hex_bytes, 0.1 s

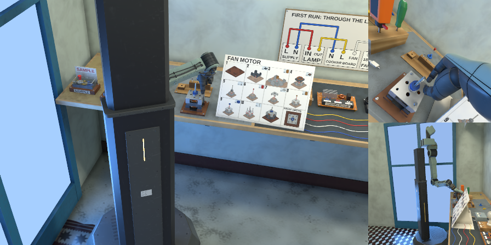R 103 1083 1801, -1 100 7, 6 -7 100, 4, tips 19 39 148, 21 74 150, 8 52 88, -13 48 79. Base. Camera 1183, 1 58 81, 100 -1 0

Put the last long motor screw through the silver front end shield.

80A81D77A7F280080EEE88008008008008008007F480680C8007FD80F800800800
